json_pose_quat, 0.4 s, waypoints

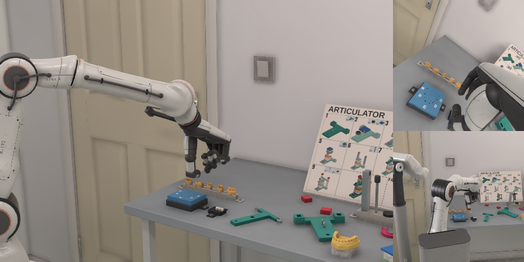R 546 -335 104, 1 1 -100, 98 -18 0, 13, tips 24 42 155, 24 91 156, 9 61 106, -14 57 94, -30 55 85. Base. Camera -1021 -1175 692, 85 47 -25, 47 -88 -2
{"arm": {"position": [0.546, -0.335, 0.104], "rotation": [0.002, -0.769, -0.639, -0.005], "gripper": 0.013, "thumb": [0.024, 0.042, 0.155], "index": [0.024, 0.091, 0.156], "middle": [0.009, 0.061, 0.106], "ring": [-0.014, 0.057, 0.094], "little": [-0.030, 0.055, 0.085]}, "base": [0.000, 0.000, 0.000]}

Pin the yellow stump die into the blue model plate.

{"arm": {"position": [0.619, -0.286, 0.067], "rotation": [-0.004, -0.769, -0.639, -0.004], "gripper": 0.012, "index": [0.025, 0.087, 0.156], "middle": [0.009, 0.061, 0.105], "ring": [-0.014, 0.058, 0.093], "little": [-0.030, 0.055, 0.084]}}
